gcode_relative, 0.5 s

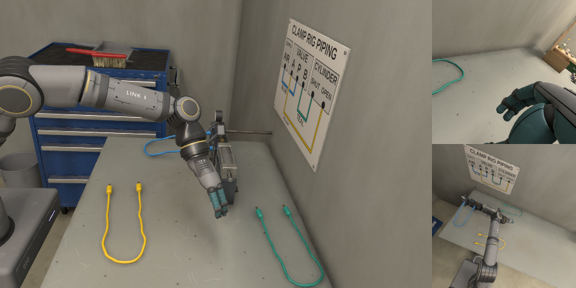R 598 -24 112, 23 0 -97, 23 -97 6, 41, tips 13 13 104, 20 66 105, 5 66 106. Base. Camera 516 -572 571, 11 87 -48, 99 -8 9

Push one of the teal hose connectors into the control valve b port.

G91 G1 X50.5 Y25.6 Z-11.7 A-0.2 B0.6 C32.0 S40.8
